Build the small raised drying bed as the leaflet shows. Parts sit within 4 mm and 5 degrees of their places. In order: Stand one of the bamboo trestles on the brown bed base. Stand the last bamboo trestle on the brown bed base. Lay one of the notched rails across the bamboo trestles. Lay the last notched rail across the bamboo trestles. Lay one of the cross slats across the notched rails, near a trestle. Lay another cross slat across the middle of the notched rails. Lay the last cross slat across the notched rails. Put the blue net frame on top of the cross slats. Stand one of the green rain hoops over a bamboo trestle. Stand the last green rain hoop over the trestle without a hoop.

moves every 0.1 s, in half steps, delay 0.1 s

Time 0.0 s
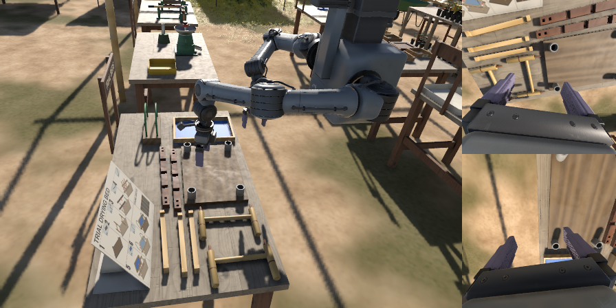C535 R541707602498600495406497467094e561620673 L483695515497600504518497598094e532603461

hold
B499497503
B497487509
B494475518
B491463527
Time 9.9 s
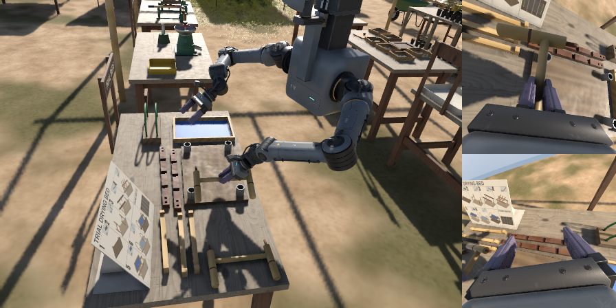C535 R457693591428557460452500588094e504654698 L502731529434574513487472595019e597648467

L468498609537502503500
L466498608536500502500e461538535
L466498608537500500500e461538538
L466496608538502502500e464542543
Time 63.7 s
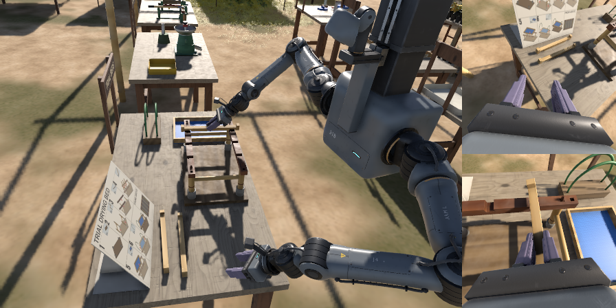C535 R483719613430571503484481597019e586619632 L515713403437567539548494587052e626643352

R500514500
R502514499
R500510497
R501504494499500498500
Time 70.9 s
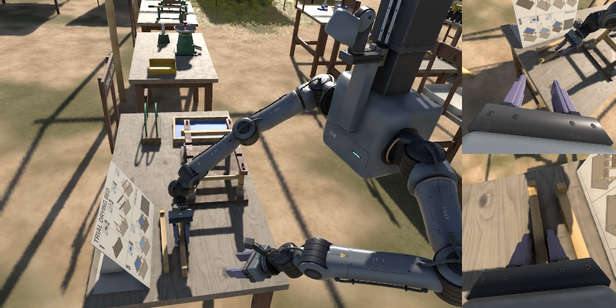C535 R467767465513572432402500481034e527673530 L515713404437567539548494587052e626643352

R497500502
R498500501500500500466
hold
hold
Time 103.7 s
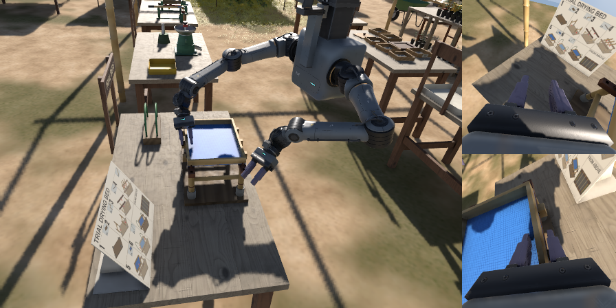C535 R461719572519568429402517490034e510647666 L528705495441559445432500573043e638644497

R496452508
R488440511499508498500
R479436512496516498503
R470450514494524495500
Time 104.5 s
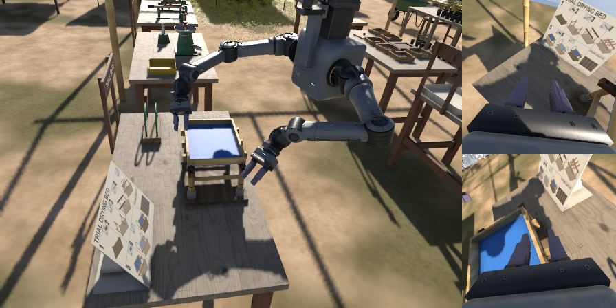C535 R453701576503563423403521514037e505642683 L528705495441559445432500573043e638644497

R461488508491534494500
R463490510493536493500
R464488511491536494500
R466490514491534494500
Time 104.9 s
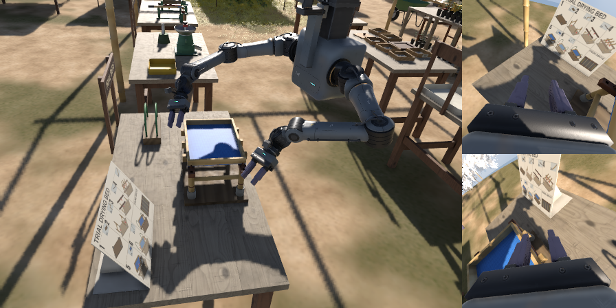C535 R444699578485559420411528537037e505646690 L528705495441559445432500573043e638644497

R466492517490534493500
R466494522490536493500
R468496528490536493500
R469496532490534493500
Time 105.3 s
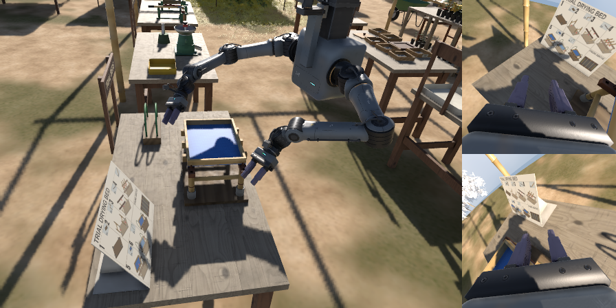C535 R437697582466554423426536557037e505650696 L528705495441559445432500573043e638644497

R470500537490532490500
R471502543487532489500
R474506550487534489500
R478508558487532489500
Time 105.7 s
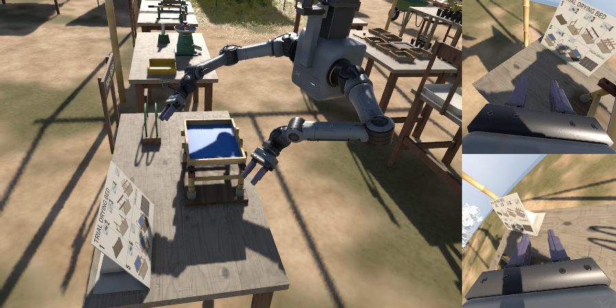C535 R430697591451551429446546570037e507654702 L528705495441559445432500573043e638644497

R480510561486530488500
R482514567485530489500
R485516572483532487500
R488518575483530487500
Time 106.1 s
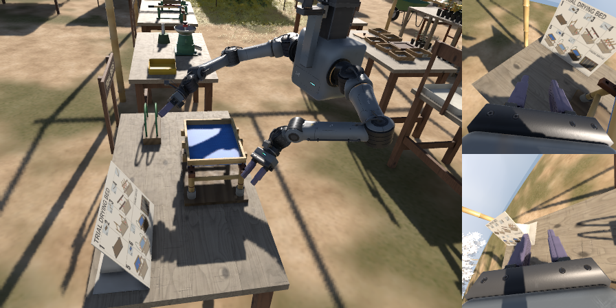C535 R425699604439549437468558575037e510659711 L528705495441559445432500573043e638644497

R488516575483530487500
R488518575483530487500
R488518573483530487500
R488518573483530487500
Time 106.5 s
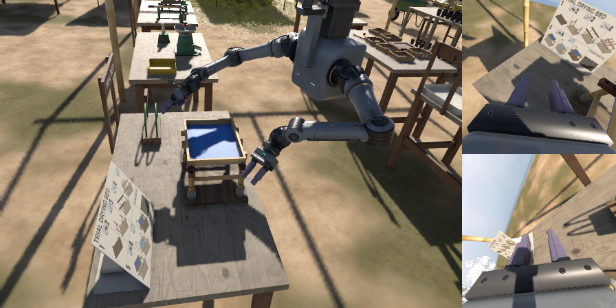C535 R423703621431548446492569572037e514662722 L528705495441559445432500573043e638644497

R486520574483530487500
R486518574483530487500
R488518575483530487500
R489520574483528487500
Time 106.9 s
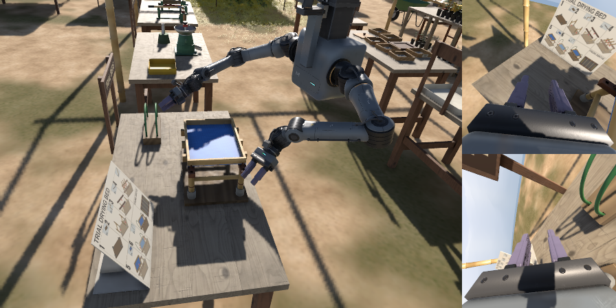C535 R420707638424549457516577561037e518665729 L528705495441559445432500573043e638644497

R490520576485530486500e514496527
R490518576485530486500
R488518575483530487500
R489522577483530487500
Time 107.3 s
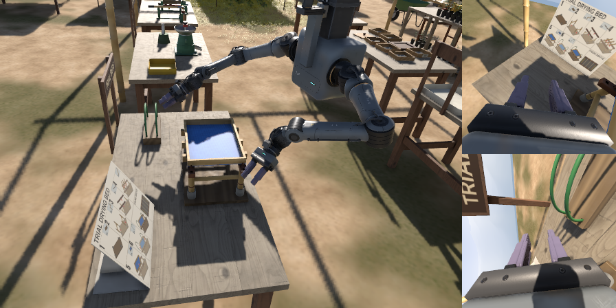C535 R417711657421553470538582543037e523665737 L528705495441559445432500573043e638643497

R490520579483530487500
R490520579483530487500
R490520576485528486500
R493518562487522489500
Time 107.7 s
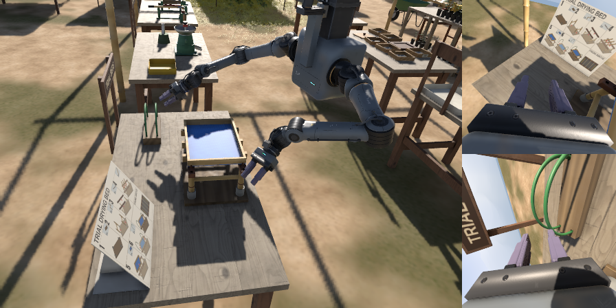C535 R415715672420557480552582524037e525665740 L528705495441559445432500573043e638644497

R494510546491516494500
R497508527497508495500
hold
R499498498500500500500
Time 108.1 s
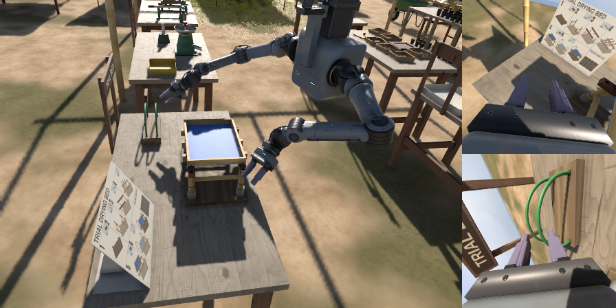C535 R414718683422561486560579512037e527665742 L528705495441559445432500573043e638644497

R500500497
R499502498
R485512496
R470522492
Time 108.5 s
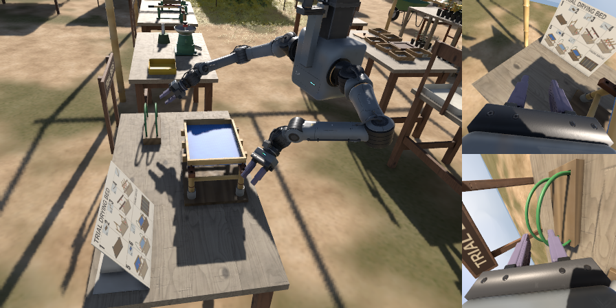C535 R414718682422561486560579512037e527665742 L528705495441559445432500573043e638644497

R461528491
R461528491500500503500
R468524493
R475522496
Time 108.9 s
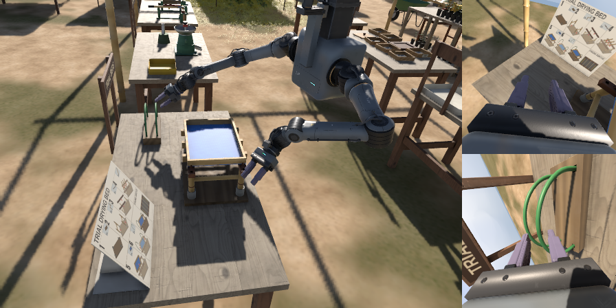C535 R406724680421560485559580511037e523668734 L528705495441559445432500573043e638644497

R478518496
R478514496
R488510497
hold
